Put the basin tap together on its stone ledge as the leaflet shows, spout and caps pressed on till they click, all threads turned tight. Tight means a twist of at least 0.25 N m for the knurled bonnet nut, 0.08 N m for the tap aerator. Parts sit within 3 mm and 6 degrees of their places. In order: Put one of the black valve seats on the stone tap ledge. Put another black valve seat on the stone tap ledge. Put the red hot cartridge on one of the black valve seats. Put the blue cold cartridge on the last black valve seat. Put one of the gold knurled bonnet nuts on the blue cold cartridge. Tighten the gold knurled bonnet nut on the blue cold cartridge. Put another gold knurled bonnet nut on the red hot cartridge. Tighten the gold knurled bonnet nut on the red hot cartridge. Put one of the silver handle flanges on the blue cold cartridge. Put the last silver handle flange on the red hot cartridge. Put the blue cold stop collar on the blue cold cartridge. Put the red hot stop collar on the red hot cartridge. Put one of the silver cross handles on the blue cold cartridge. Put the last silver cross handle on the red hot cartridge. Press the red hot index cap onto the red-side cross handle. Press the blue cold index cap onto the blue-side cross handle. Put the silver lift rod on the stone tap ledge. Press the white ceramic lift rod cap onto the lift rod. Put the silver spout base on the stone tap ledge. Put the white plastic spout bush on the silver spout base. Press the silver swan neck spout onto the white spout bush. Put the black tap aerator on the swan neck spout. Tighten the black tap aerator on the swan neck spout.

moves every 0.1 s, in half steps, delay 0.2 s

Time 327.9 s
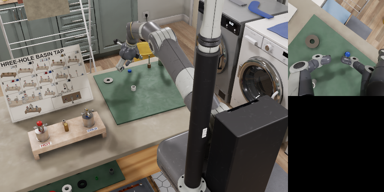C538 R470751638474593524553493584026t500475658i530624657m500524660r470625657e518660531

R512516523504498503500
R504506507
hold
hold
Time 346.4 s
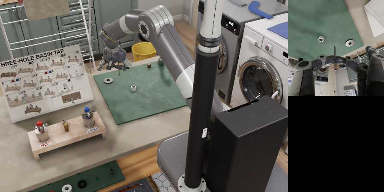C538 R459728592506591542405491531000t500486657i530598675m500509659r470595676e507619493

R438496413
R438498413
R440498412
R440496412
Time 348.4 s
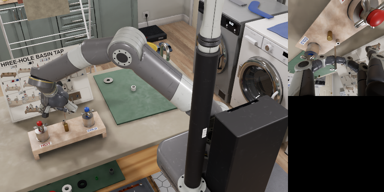C538 R407731515505591541405492530000t500486657i530598675m500509659r470595676e486622458

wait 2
R493504504501500497500
R485508506
R482512505501500497500
R487514505501500497500
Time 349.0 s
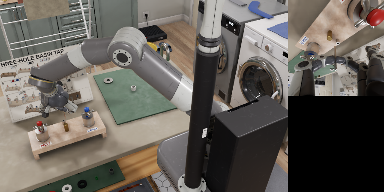C538 R405731516506591541405492530000t500486657i530598675m500509659r470595676e484624458

R493516504
R498516501
R500510500
hold
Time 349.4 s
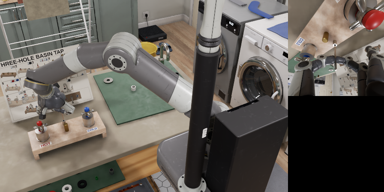C538 R403734517507591542405494530000t500486657i530598675m500509659r470595676e481627459

R502502499
hold
hold
R501498502
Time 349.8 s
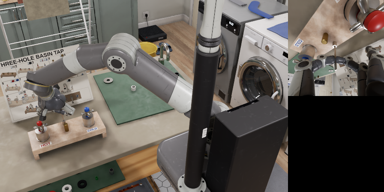C538 R403736517507591542405494530000t500486657i530598675m500509659r470595676e481627459

hold
R498500501
hold
R500502500
R502502499
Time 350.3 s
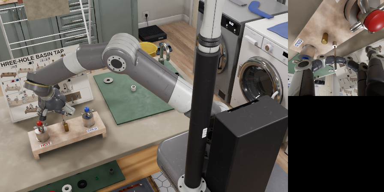C538 R403736517507591542405494530000t500486657i530598675m500509659r470595676e481628459

hold
hold
hold
R501508502
R501518502
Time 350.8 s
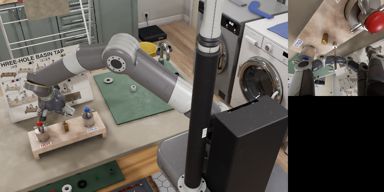C538 R403736517507591542405494530000t500486657i530598675m500509659r470595676e481628459

R500522500
R500518500
R502510499
hold
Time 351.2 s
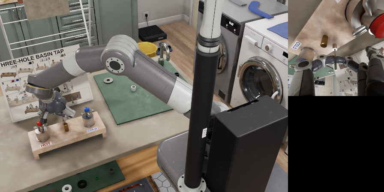C538 R403740517507591542405494530000t500486657i530598675m500509659r470595676e480629459

hold
Rt500508496m500487493
Rt500503499m500495498
Rt500499500m500501500
Rt500498500m500502500
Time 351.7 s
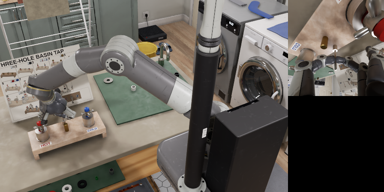C538 R403741517507591542405494530000t500486657i530598675m500509659r470595676e480629459

Rt500497499m500503499
Rt500496499m500503499
R500500500
Rt500499500i500509495m500504500r500510495
Rt500500501i500515491m500503501r500519489
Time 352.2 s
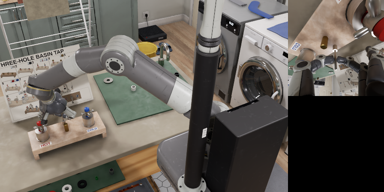C538 R403740517507591542405494530007t500482657i530598675m500512659r470595676e480629459

Ri500520487r500520488
Ri500517488r500518488
Rr500511492
Ri500506495r500508494
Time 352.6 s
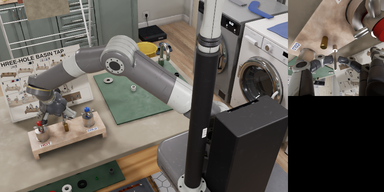C538 R403740517507591542405494530011t500481657i530615665m500516660r470613666e479629459

R500496500i500504496
R500482500r500503497
R503464501t500496500m500505500r500501499
R512440505
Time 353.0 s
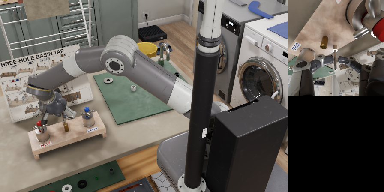C538 R403740517507591542405494530011t500481658i530623659m500516660r470624658e480629459

R526424511497500499500
R553434524493500499500
R580460537493502499500
R596484544492502502500
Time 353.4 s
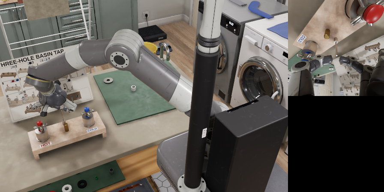C538 R407726518507591541405494530019t500478658i530624657m500520660r470625657e488620460

R600498544492500502500
R602510543491500500500
R600518544491500500500
R599522545491500500500
